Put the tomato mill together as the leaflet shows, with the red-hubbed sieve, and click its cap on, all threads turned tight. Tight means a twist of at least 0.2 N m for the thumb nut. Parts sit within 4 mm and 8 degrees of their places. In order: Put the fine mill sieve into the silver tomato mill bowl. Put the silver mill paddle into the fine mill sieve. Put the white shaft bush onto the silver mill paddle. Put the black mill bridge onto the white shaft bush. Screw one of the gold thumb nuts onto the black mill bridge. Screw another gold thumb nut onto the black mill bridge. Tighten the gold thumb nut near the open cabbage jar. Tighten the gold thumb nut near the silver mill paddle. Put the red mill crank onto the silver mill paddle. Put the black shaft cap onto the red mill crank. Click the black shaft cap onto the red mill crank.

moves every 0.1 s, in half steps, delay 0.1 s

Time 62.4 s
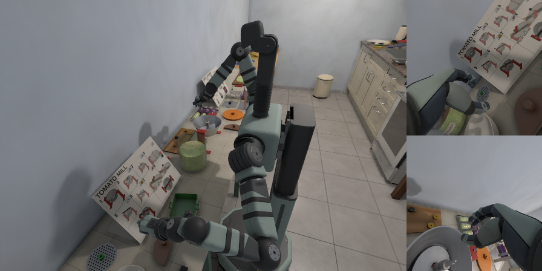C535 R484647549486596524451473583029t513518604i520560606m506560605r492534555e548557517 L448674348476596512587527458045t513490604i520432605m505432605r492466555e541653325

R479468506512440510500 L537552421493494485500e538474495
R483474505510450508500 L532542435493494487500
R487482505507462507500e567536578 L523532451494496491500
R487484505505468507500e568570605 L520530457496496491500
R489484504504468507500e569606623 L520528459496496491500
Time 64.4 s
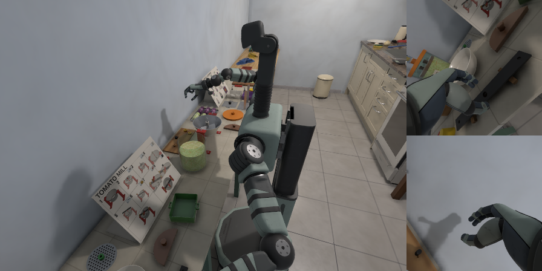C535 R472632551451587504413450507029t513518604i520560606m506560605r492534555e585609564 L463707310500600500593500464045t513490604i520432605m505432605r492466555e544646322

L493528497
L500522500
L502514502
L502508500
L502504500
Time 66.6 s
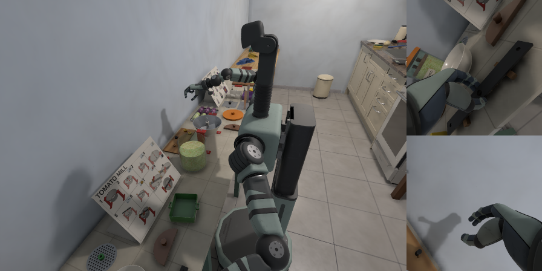C535 R472632551451587504413451507029t513518604i520560606m506560605r492534555e585609564 L462712310500600500593500463023t513479604i520443605m506443605r492466553e542647322

Lt501484496i499508498m499509497r500500498
Lr500500498
Lr500500498
Lr500500498
L502496500
L502482502r500499498
L501466504
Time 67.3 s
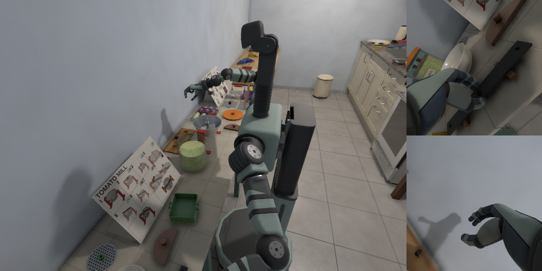C535 R472632551451587504413451507029t513518604i520560606m506560605r492534555e585609564 L462712310500600500593500463023t513480604i519444605m505444605r492466550e543647322

L496446511500498500500
L490432522500496500500e502492498
L478424543500494500500r500499499e496498499
L467426562500494500500
L460436575500492500500
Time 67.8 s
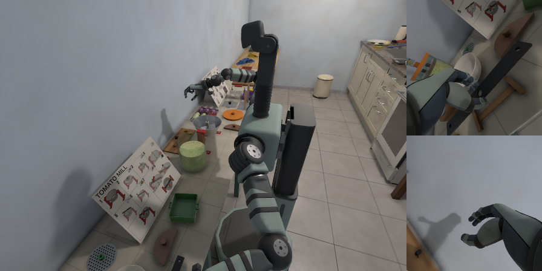C535 R472632551451587504413451507029t513518604i520560606m506560605r492534555e585609564 L457694318500600499594500467023t513480604i519444605m505444605r492464548e542644322

L458446584500490500500
L454454589500490500500
L453460591502490502500
L453464593502490502500
L453464593500490500500
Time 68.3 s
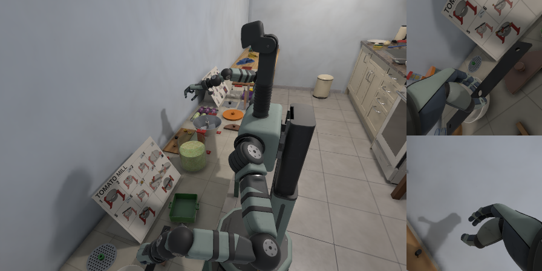C535 R472632551451587504413451507029t513518604i520560606m506560605r492534555e585609564 L446683340500600500597500475023t513480604i519444605m505444605r492464547e530640320

L460464594500488500500
L466462596502488502500
L475460599502488502500
L483460601502488500500
L494462603502488500500
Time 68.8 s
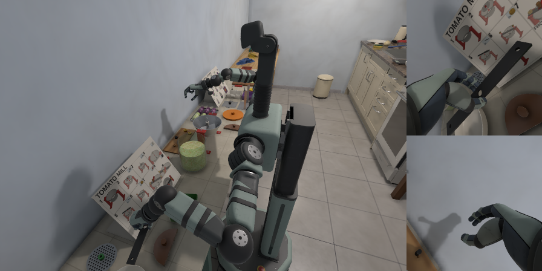C535 R472632551451587504413450507029t513518604i520560606m506560605r492534555e585609564 L436673368500600499599500486023t513480604i519444605m505444605r492464547e510627323

L502462604502488500500
L511462604502488500500
L519462604500488500500e418406567
L527464603500488500500e431386581
L532464600502488500500e448376596
